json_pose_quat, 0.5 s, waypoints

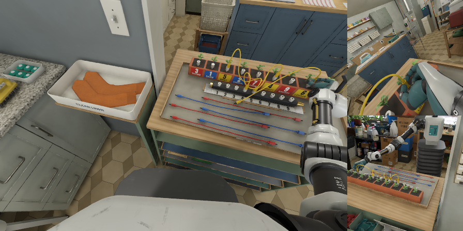R 631 -640 116, 88 26 -39, 28 -96 -2, 0, tips 20 36 105, 19 58 108, 7 45 63, -10 43 56, -22 42 51. Base. Head 3 57. Camera 69 -1 631, 53 3 -85, 6 -100 0
{"arm": {"position": [0.631, -0.640, 0.116], "rotation": [0.086, -0.828, -0.111, -0.543], "gripper": 0.000, "thumb": [0.020, 0.036, 0.105], "index": [0.019, 0.058, 0.108], "middle": [0.007, 0.045, 0.063], "ring": [-0.010, 0.043, 0.056], "little": [-0.022, 0.042, 0.051]}, "base": [0.000, 0.000, 0.000], "head": [0.057, 0.994]}

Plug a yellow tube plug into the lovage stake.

{"arm": {"position": [0.630, -0.638, 0.120], "rotation": [0.090, -0.830, -0.109, -0.540], "gripper": 0.006, "thumb": [0.020, 0.032, 0.105], "index": [0.019, 0.061, 0.108], "ring": [-0.010, 0.044, 0.056], "little": [-0.021, 0.042, 0.051]}, "base": [0.000, -0.001, 0.000]}
